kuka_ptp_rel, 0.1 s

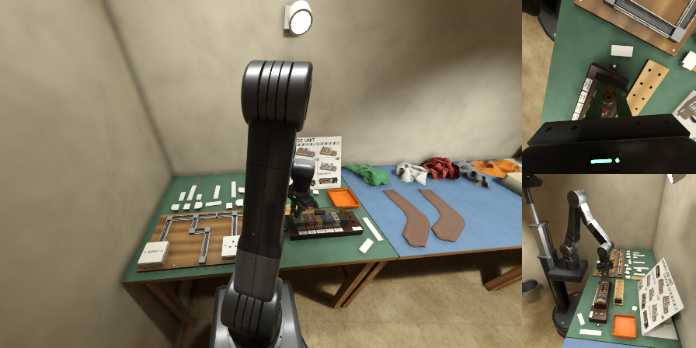R joints 20 29 106 0 46 -140, 400 -190 118, 0 1 -100, 87 50 0, 22. Torso joints 469. Base. Camera -82 -7 704, 79 -6 -61, -7 -100 0

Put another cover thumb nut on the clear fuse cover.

PTP_REL {A1 -0.02, A2 0.12, A3 0.05, A4 0.00, A5 -0.16, A6 0.02}
GRIP(13.3)
